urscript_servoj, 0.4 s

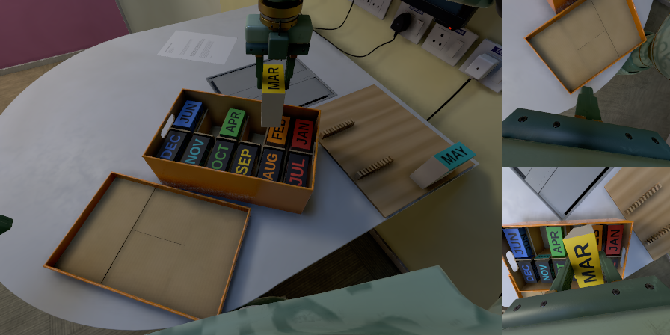R joints 114 27 -102 85 135 -104 101, 555 -141 239, 0 -1 -100, -23 -97 1, 45. L joints 100 88 -84 131 141 -106 4, 339 325 224, -8 -24 -97, -95 -27 14, 0. Torso joints 271. Base. Head -11 57. Camera 162 -14 542, 53 -11 -84, -20 -98 0
servoj([1.9914, 0.4796, -1.7832, 1.4775, 2.3538, -1.8078, 1.7659]) # right
rq_move(150) # right
servoj([1.7417, 1.5304, -1.4636, 2.2878, 2.4542, -1.8543, 0.0717]) # left
rq_move(255) # left
set_torso([0.271])
set_base([0.000, 0.000, 0.0000])
set_head([-0.1994, 1.0005])

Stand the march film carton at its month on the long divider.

servoj([2.0023, 0.3705, -1.8155, 1.3822, 2.3745, -1.7685, 1.9385]) # right
rq_move(157) # right
servoj([1.7415, 1.5306, -1.4636, 2.2878, 2.4544, -1.8534, 0.0711]) # left
set_base([0.000, 0.000, -0.0004])
